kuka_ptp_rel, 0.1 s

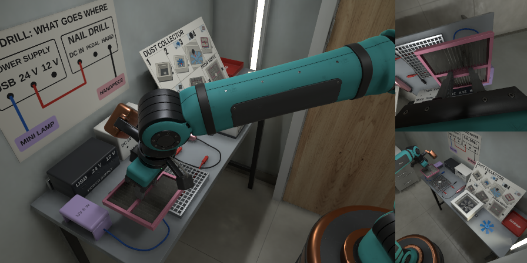R joints -20 9 93 -12 63 39, 776 211 131, 30 -9 -95, 27 96 0, 35. Camera 564 585 621, 18 -76 -63, -97 -23 -1

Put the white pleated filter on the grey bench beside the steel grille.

PTP_REL {A1 -0.43, A2 0.66, A3 1.22, A4 -0.36, A5 -1.75, A6 0.95}
GRIP(24.8)
